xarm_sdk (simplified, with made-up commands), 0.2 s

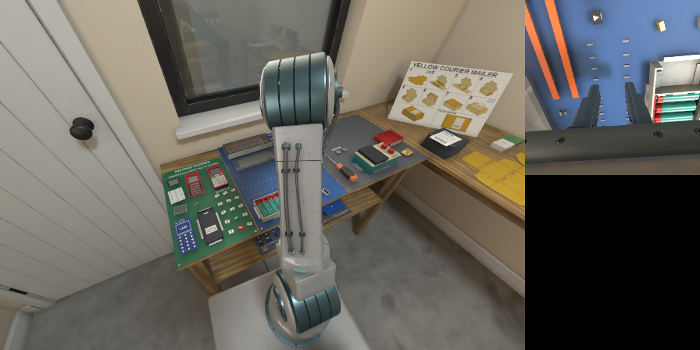R 462 -203 61, -1 7 -100, -100 -7 0, 30. Base. Camera -2 121 585, 64 -25 -72, -37 -93 0
arm.set_servo_cartesian([461.9, -202.7, 61.1, 179.8, 4.0, -85.7])
arm.set_gripper_position(230)
base.move(0.0, 0.0, 0.0)

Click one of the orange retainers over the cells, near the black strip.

arm.set_servo_cartesian([506.6, -219.0, 57.5, 180.0, 5.8, -85.7])
